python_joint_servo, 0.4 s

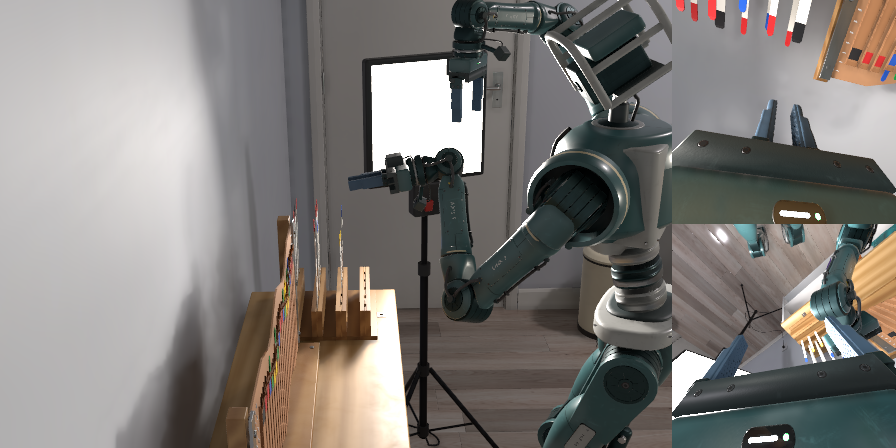R joints 145 12 -103 83 -37 97 -112, 352 -6 427, 0 0 -100, 0 100 0, 110. L joints 37 4 -33 120 -43 -97 36, 535 184 292, 86 47 -17, -48 88 0, 21. Torso joints 432. Base. Camera -302 1728 849, 47 -81 -35, -87 -49 -3
right.servo_j([2.525, 0.214, -1.801, 1.455, -0.653, 1.698, -1.950])
right.gripper.move(0.110)
left.servo_j([0.640, 0.071, -0.572, 2.102, -0.750, -1.690, 0.629])
left.gripper.move(0.021)
torso.move(0.432)
base.move(0.000, 0.000, 0.000)

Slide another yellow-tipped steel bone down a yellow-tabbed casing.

right.servo_j([2.525, 0.214, -1.800, 1.456, -0.653, 1.698, -1.950])
left.servo_j([0.521, 0.023, -0.700, 1.883, -0.891, -1.548, 0.890])
